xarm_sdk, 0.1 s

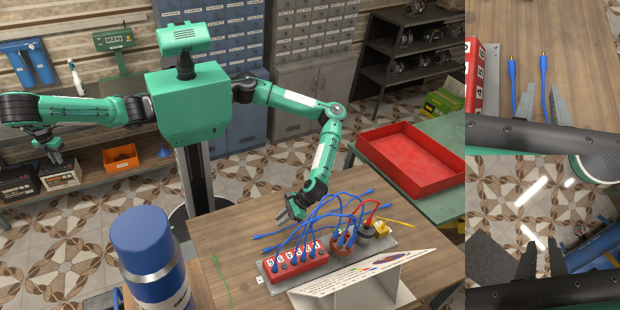R -38 -618 240, 1 0 -100, 50 87 0, 17. L 542 201 103, -14 -61 -78, -97 22 0, 22. Base. Camera 1214 -220 1128, -72 25 -65, 35 93 -3
right.set_servo_cartesian([-37.8, -617.7, 239.7, 179.7, 0.2, 150.0])
right.set_gripper_position(134)
left.set_servo_cartesian([542.3, 201.1, 102.5, -179.9, -38.9, -102.9])
left.set_gripper_position(167)
base.move(0.0, 0.0, 0.0)

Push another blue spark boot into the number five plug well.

right.set_servo_cartesian([-38.0, -617.6, 239.6, 179.7, 0.2, 150.0])
left.set_servo_cartesian([530.1, 179.9, 72.0, -180.0, -45.0, -95.9])
